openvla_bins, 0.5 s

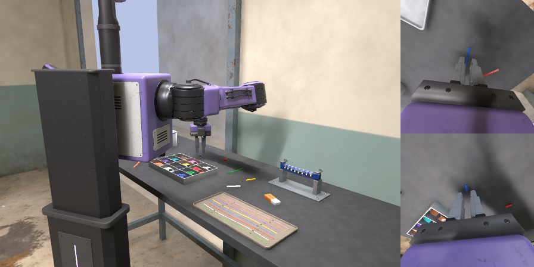R 0 77 1346, 0 97 24, 99 -2 10, 18. L -440 30 1536, 1 97 24, -84 -13 53, 15. Base. Camera 434, 0 -97 -24

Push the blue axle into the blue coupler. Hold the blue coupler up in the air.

127 141 132 128 129 128 49 128 141 132 128 127 128 40 128 128 128
